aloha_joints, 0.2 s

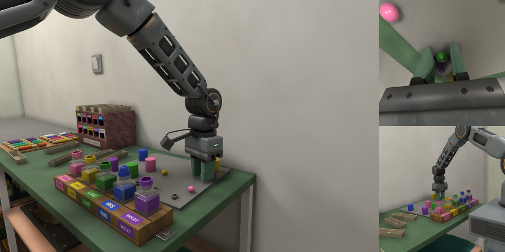R joints 12 52 81 0 47 4, 589 -108 26, 0 0 -100, 26 97 0, 28. Torso joints 509. Base. Camera 143 -418 250, 77 61 -18, 62 -78 -1
[0.201, 0.910, 1.411, 0.001, 0.820, 0.062, 0.29, 0.509, 0.000, 0.000, 0.000]

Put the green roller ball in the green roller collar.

[0.201, 0.910, 1.410, 0.001, 0.821, 0.062, 0.10, 0.509, 0.000, 0.000, 0.000]
